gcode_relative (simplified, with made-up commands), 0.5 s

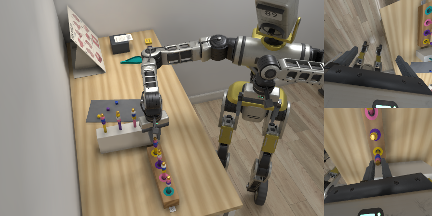R 446 -402 154, 0 1 -100, 59 -81 -1, 19. L 402 -33 340, 0 0 -100, 0 -100 0, 110. Base. Camera 1224 -125 1113, -69 -21 -69, -28 96 -2

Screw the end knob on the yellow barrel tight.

T1 G91 G1 X0.0 Y0.0 Z0.0 A0.0 B0.0 C47.8 S19.2
